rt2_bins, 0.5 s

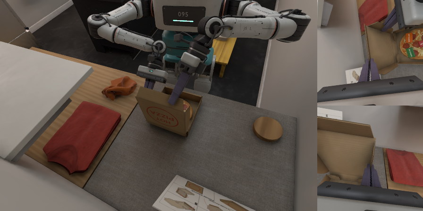R 572 -86 165, 82 -11 -57, -13 -99 0, 2. L 608 64 288, 61 -33 -72, -73 10 -67, 5. Base. Camera 955 174 770, -53 -26 -81, -29 95 -11

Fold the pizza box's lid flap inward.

0 128 128 128 128 128 128 255 123 129 124 119 61 129 242 128 128 128
